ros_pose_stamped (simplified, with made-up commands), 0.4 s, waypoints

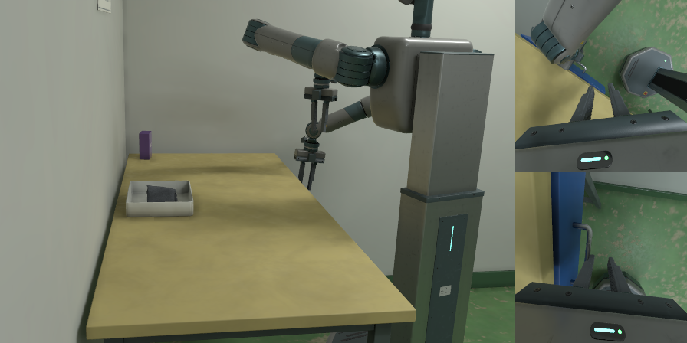R 673 30 41, 3 10 -99, -27 -96 -11, 33. L 536 62 327, 0 0 -100, -87 -49 0, 34. Base. Camera -1403 1280 708, 87 -43 -24, -43 -90 4
right_pose: {position: {x: 0.6731, y: 0.0303, z: 0.0409}, orientation: {x: -0.989, y: 0.135, z: -0.009, w: 0.052}}
right_gripper: {position: 0.0325}
left_pose: {position: {x: 0.5362, y: 0.0624, z: 0.3270}, orientation: {x: -0.864, y: 0.504, z: -0.001, w: 0.002}}
left_gripper: {position: 0.0339}
base: {forward: 0.0000, left: 0.0000, turn_left: 0.000}

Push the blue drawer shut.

right_pose: {position: {x: 0.6702, y: 0.0234, z: 0.0441}, orientation: {x: -0.989, y: 0.135, z: -0.008, w: 0.061}}
right_gripper: {position: 0.0698}
base: {forward: 0.0000, left: -0.0001, turn_left: -0.002}
